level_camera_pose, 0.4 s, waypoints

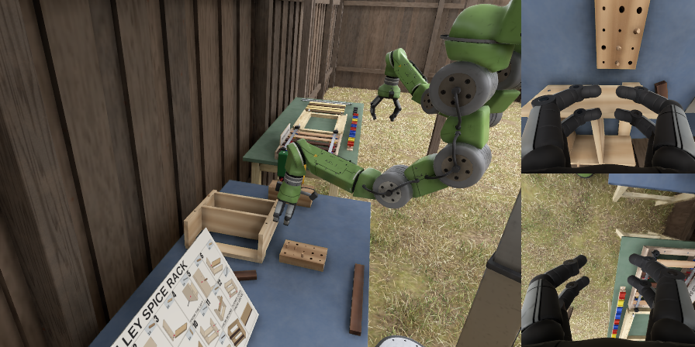R 572 446 1559, -3 100 5, -98 -4 18, 60, tips 19 -38 146, 18 38 147, -18 38 146, -18 -38 147. L 94 664 1016, -16 99 0, -29 -5 -96, 18, tips 18 17 131, 18 -17 130, -18 -16 130, -18 17 130. Base. Camera 790, 1 43 90, 100 -3 0
R643612640497600505402496518060t500500500i500500500m500500500r500500500 L524666504484599500471495404018t500500500i500500500m500500500r500500500 B500500500

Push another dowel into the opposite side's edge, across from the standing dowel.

L523682498480598506470500405018t500500501
